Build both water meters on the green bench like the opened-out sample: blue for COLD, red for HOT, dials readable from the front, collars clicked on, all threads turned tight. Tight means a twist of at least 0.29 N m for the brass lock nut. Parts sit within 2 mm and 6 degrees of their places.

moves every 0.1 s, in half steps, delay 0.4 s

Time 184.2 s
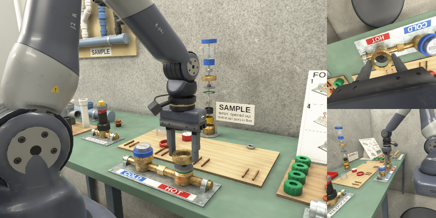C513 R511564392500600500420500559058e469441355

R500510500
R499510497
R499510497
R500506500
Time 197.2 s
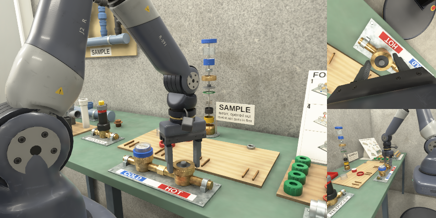C513 R510572392500600500410500457065e473444360

R498498499502396501488
R498498499502434501500
R501500498500476500500
hold
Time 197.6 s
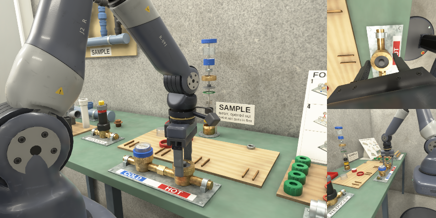C513 R511572392500600500471500404065e474444360

hold
R500500500500502500494
hold
hold
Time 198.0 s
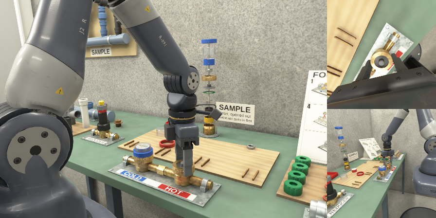C513 R510572392500600500521500402058e473444360

R500500500500546500500
R500500500500594500500
R500500500498612499500
R500500500498614499500
R500500500500612500500
R500500500500612500500
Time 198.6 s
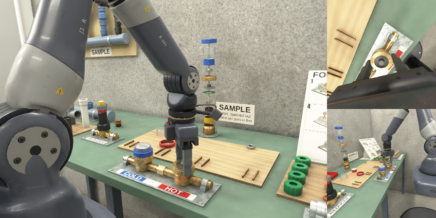C513 R510572392500600500508500400058e474444360

R500500500500612500500
R500500500500610500500
R500500500500614500500
R500500500500614500500
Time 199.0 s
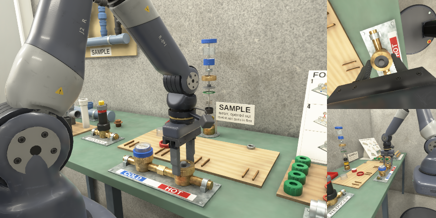C513 R510572392500600500431500427058e473444360

R500500500500610500500
R500500500500612500500
R500500500500610500500
R500500500500612500500
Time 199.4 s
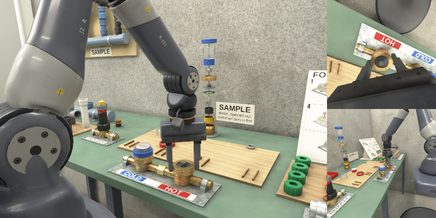C513 R510572392500600500400500504058e474444360

R500500500498614499500
R500500500498614499500
R500500500498610499500
R500500500498612499500
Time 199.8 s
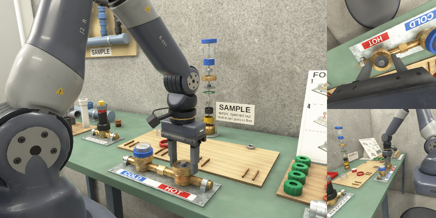C513 R510572392500600500435500576058e474444360

R500500500498612499500
R500500500500612500500
R500500500500612500500
R500500500500612500500
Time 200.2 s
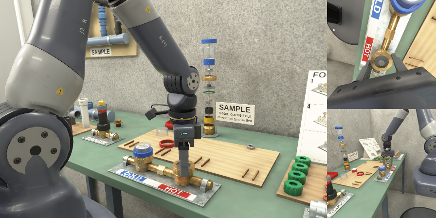C513 R510572392500600500514500599058e474444360

R500500500500612500500
R500500500500612500500
R500500500500612500500
R500500500500604500500
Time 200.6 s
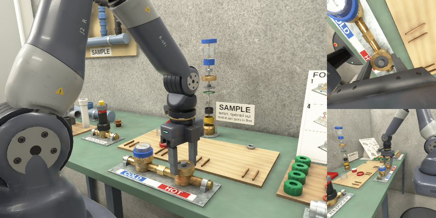C513 R510572392500600500583500555058e474444360

R500500500500564500500
R500500500500522500500
hold
hold
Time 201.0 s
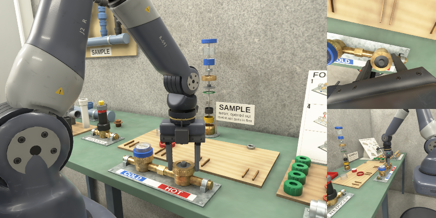C513 R510572392500600500597500474058e474444360

R500500500500500500510
R500500500500500500507
hold
hold
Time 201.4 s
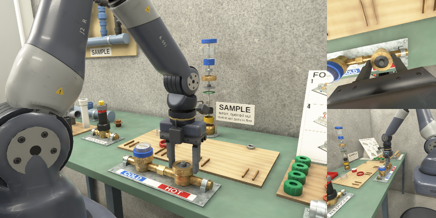C513 R510572392500600500585500448058e474444360

R501498498500492500500
R501498498500452500500
R501500498500410500500
R498500499500392500500
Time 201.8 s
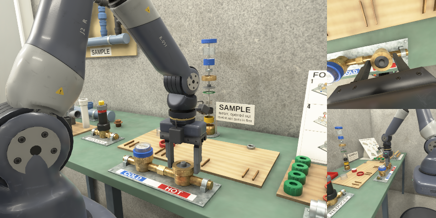C513 R510572392500600500585500448065e474444360

R498500499500388500500
R500498500500388500500
R501498498500386500500
R501500498502386501500
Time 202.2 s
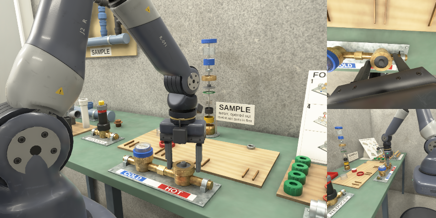C513 R511572392500600500598500480065e474444360

R498500499501388503500
R498500499500386500500
R500500500500386500500
R501500498500388500500
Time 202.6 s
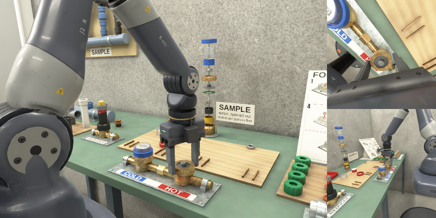C513 R511572392500600500580500561065e474444360

R501498498500388500500
R498498499500384500500
R500500500500386500500
R500500500500386500500
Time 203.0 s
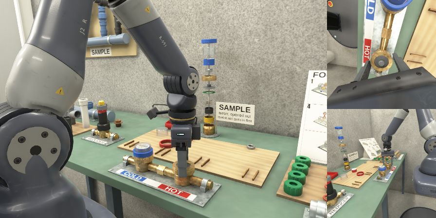C513 R510572392500600500506500600065e474444360

R501500498499388502500
R499498497499386502500
R500498500502386501500
R500500500502386501500
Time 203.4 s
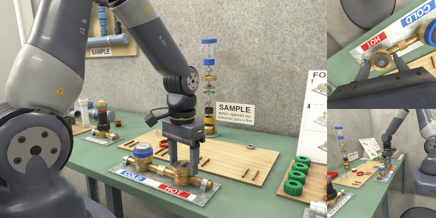C513 R510572392500600500429500571065e474444360

R500500500500386500500
R501500498500388500500
R499500497500388500500
R498500499502386501500
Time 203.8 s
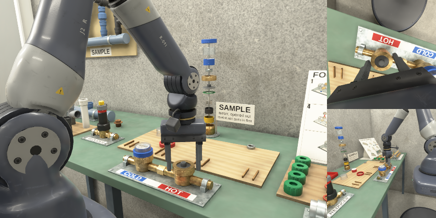C513 R510572392500600500400500495065e474444360

R500498500502386501500
R501498498500388500500
R500500500500394500487
R500500500500434500500
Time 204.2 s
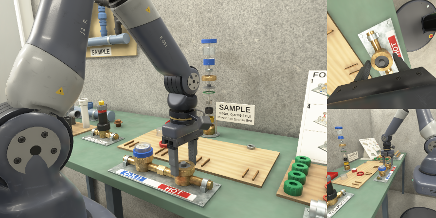C513 R511572392500600500439500421065e474444360

hold
hold
R500498500500500500500
hold
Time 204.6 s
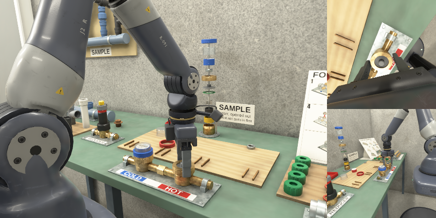C513 R510572392500600500518500402062e474444360

R500498500500500500490
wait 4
R500498500500546500500
R500498500501592498500
R500498500501606498500
R500498500500608500500
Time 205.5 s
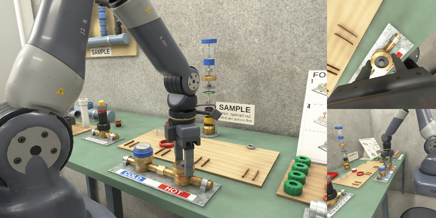C513 R510572392500600500527500404058e474444360

R500498500500608500500
R500498500500610500500
R500498500500608500500
R500498500500610500500
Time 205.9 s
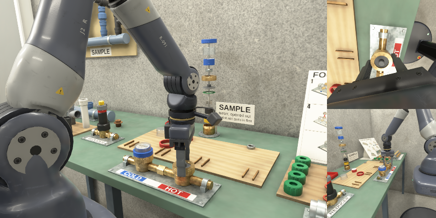C513 R510572392500600500465500406058e474444360

R500498500498610499500
R500498500498610499500
R500498500500610500500
R500498500501612498500
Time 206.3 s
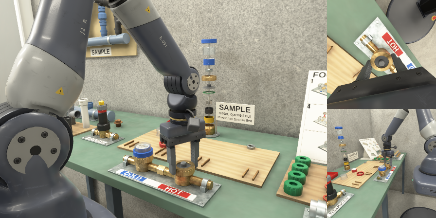C513 R510572392500600500408500462058e474444360

R500498500501612498500
R500498500501612498500
R502498501498610499500
R502498501498610499500
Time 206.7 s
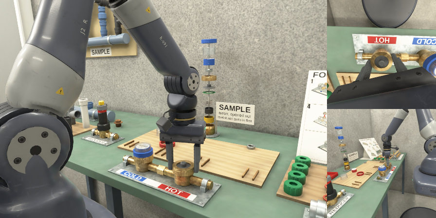C513 R510572392500600500409500541058e474444360

R502500501499608497500
R501498498499610497500
R501498498498610499500
R501498498498610499500
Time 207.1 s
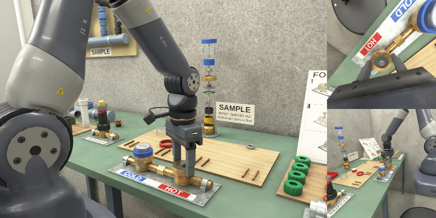C513 R510572392499600500469500595058e474444360

R501498498498610499500
R501498498498610499500
R500498500500608500500
R500498500500606500500
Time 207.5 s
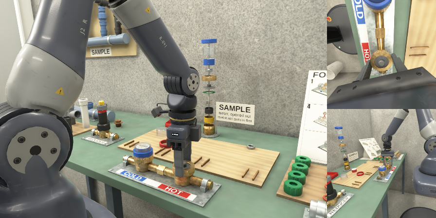C513 R510572392500600501548500588058e474444360

R501498498500588500500
R501498498500570500500
R500500500500564500500
R500500500500558500500
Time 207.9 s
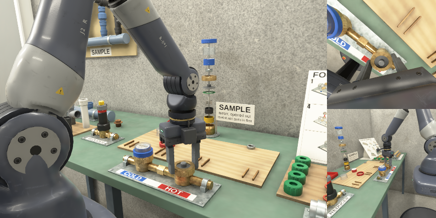C513 R510572392500600500597500525058e474444360

R501500498500536500500
R501500498500514500500
hold
hold
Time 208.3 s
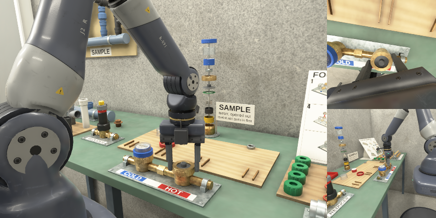C513 R510572392500600500597500475058e474444360

R501500498500506500510
R501500498500506500509
hold
hold
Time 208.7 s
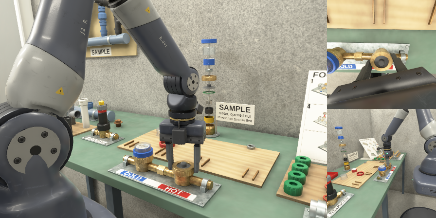C513 R510572392500600500595500467058e474444360

R498490499
R500474500
R508452506500488500500
R521432516500466500500
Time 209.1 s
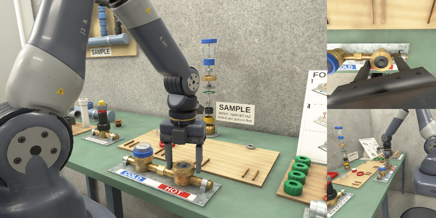C513 R511573392500600500594500465067e474444360

R546436533500444500475
R569466553499432502500
R585496566499424502500
R591516571502414501500
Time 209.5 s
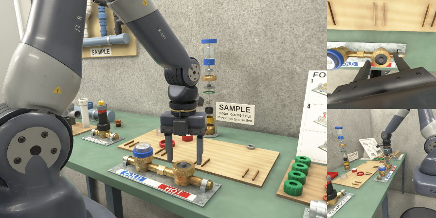C513 R512565393500600500596500472067e471443358

R592524569502406501500
R589526567501402498500
R589528567501398498500
R590530570502394501500
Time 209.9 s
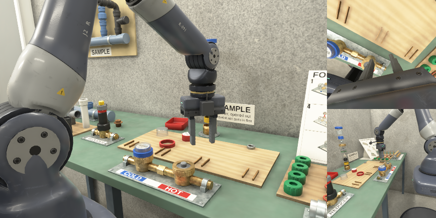C513 R527559405500600500597500525042e476445361

R591528568502394501500
R589526567503398499500
R583526565503400499500
R574524557501402498500
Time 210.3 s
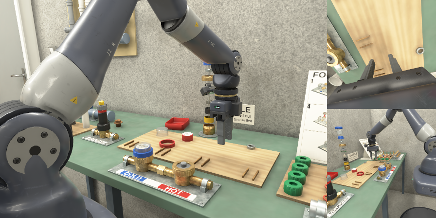C513 R547565420500600499554501584042e491458373

R556516543501410498500
R537508529503418499500
R521504516503426499500
R511502508501436498500
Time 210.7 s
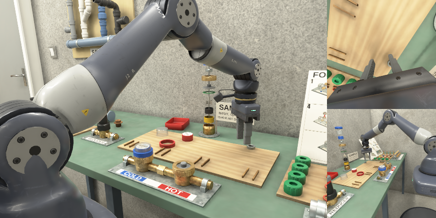C513 R566571434499600500481500598042e504478384

R504500505500456500500
R501498503500480500500
R500498500
hold
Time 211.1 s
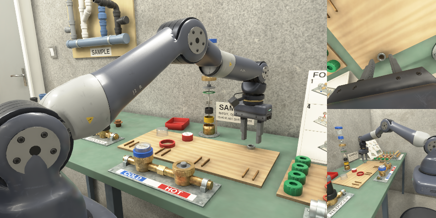C513 R573573440500600500429500571042e510491388

hold
hold
hold
R497498496
hold
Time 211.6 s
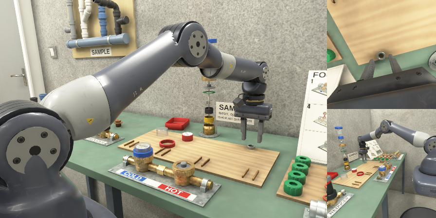C513 R574574440500600500420500560042e510493389

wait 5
R497512496
R497524496
R497526496
R497522496
R499512497
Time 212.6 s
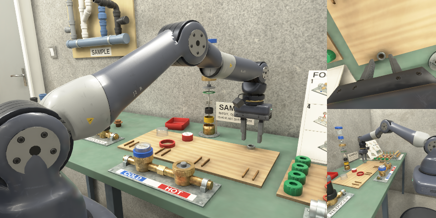C513 R574573440500600500420500560042e510493389

hold
hold
R498498499500500500478
hold
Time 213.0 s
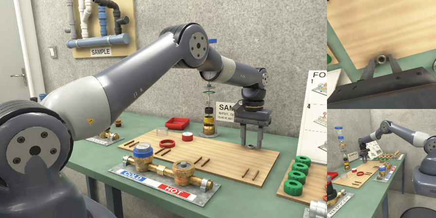C513 R573579440500600500420500560042e511494389

hold
hold
hold
hold
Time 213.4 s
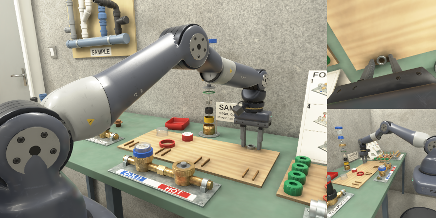C513 R573579439500600500420500560037e511494389

hold
R498498499500500500490
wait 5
R490482490
R475466480
R447462458
R419466439
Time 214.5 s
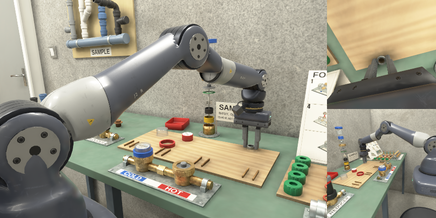C513 R573579440500600500420500560027e511494389

R403470426
R395476420
R389478414
R391478415
